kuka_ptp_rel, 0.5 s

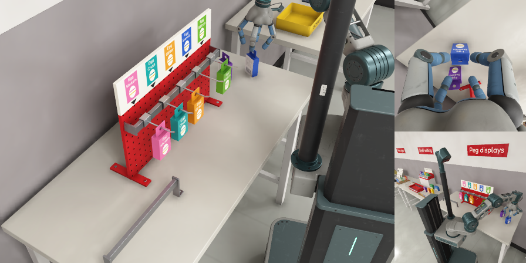R joints -8 -34 51 55 -26 72 -110, 547 416 148, -9 10 -99, -99 3 10, 66, tips 0 -42 158, 43 0 158, 0 43 158, -43 0 158. Torso joints 580. Base. Camera -1004 238 1073, 71 19 -67, 25 -97 0

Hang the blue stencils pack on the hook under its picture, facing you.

PTP_REL {A1 2.94, A2 -4.53, A3 4.32, A4 1.00, A5 5.34, A6 -5.09, A7 -4.93}
GRIP(66.5)
